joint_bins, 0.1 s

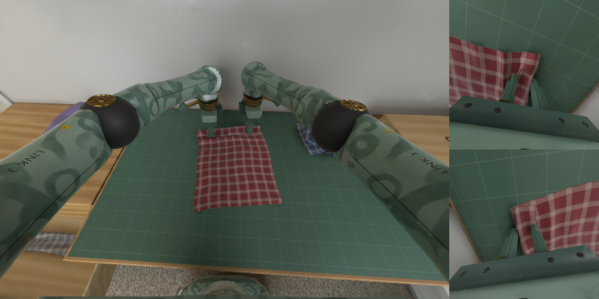R joints 90 -1 -86 28 110 -97 -36, 660 -94 815, 0 1 -100, -100 -7 -1, 28. L joints 92 -2 -97 35 118 -94 -20, 640 54 814, 0 0 -100, 100 7 0, 28. Torso joints 253. Base. Head 0 52. Camera 178 0 1281, 62 0 -78, 0 -100 0

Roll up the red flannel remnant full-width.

128 129 128 130 128 128 129 46 128 131 127 134 126 130 131 42 128 128 128 128 128 128
